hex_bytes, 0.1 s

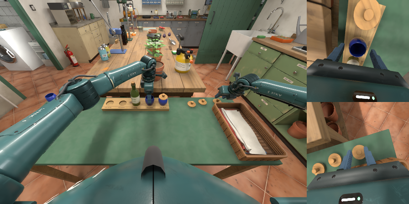R 432 442 492, 4 87 50, 100 0 -7, 36. L -23 419 467, 1 100 0, 0 0 -100, 78. Base. Head 0 45. Camera 1298, 0 71 71, 100 0 0

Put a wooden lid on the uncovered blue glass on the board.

7F17FE81C800800800ACA7FE82E79680180E7E34AA800800800800800
